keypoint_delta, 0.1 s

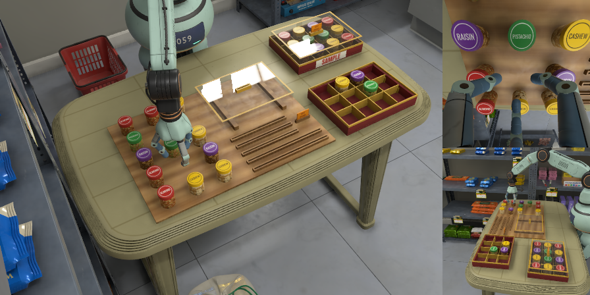R -184 958 878, 0 100 0, 100 0 -4, 57, tips 0 -36 146, 31 18 146, -31 18 146. Base. Camera 1048, -5 73 68, 100 6 0

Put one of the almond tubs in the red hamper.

R500500499t500500500i500500500m500500500 B500470500
